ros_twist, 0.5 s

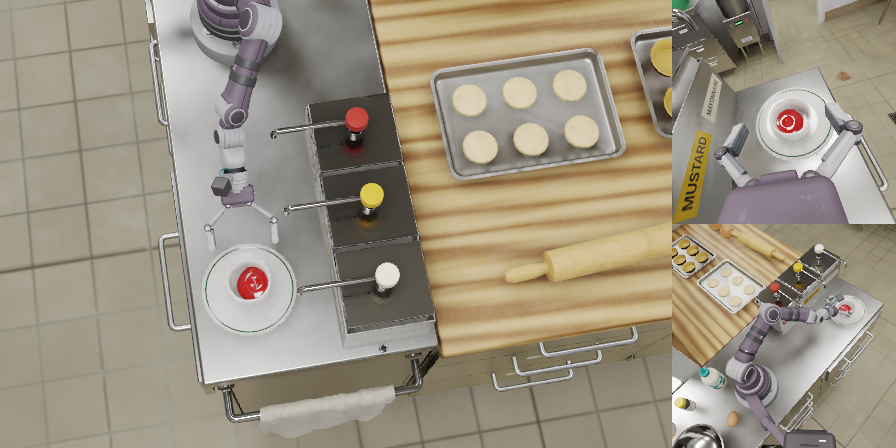R 475 42 117, 87 14 -48, 15 -99 0, 92. Camera 932 149 1717, -30 3 -95, -2 100 3

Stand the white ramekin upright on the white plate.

finished: true
